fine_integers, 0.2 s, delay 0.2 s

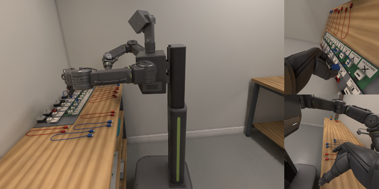R 332 -122 198, -46 15 -88, 30 96 1, 60, tips 13 -11 103, 13 88 104, 5 36 63, -8 33 56, -18 32 50. L 615 -3 141, 43 6 -90, -7 100 3, 7, tips 13 -25 104, 13 -51 105, 6 -37 57, -8 -35 50, -18 -34 46. Base. Camera 24 1045 526, 8 -93 -36, -100 -7 -6
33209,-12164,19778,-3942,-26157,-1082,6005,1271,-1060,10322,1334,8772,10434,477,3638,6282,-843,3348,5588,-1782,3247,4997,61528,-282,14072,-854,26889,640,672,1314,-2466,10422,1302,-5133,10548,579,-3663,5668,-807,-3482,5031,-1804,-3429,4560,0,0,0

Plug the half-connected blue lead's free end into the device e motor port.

33217,-12147,19773,-3939,-26155,-1079,6014,1252,-1034,10329,1376,8898,10428,475,3637,6272,-854,3426,5552,-1719,3250,5034,71274,4332,10976,-1463,23588,512,0,1417,-3478,10213,1496,-4115,10239,581,-3720,5395,-906,-3630,4761,-1815,-3523,4322,-3,-2,0
